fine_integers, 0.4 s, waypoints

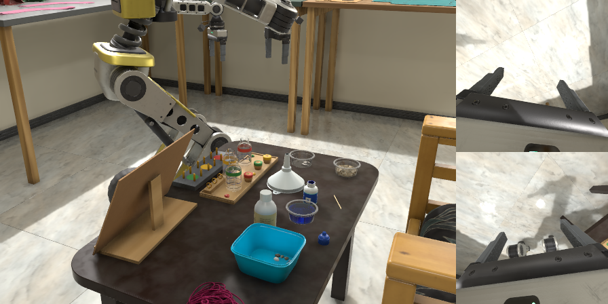R 443 -64 217, 0 0 -100, 0 -100 0, 110. L 391 374 147, 0 0 -100, 0 100 0, 110. Base. Camera -452 -1585 586, 38 84 -39, 91 -42 -1
44276,-6375,21685,31416,-2,-1,11000,39106,37441,14739,-25,31409,9,11000,0,0,0

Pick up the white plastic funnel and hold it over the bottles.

44314,-6507,21694,31416,-3,-1,11000,39124,37414,14748,-21,31407,12,11000,-5,-1,-1297
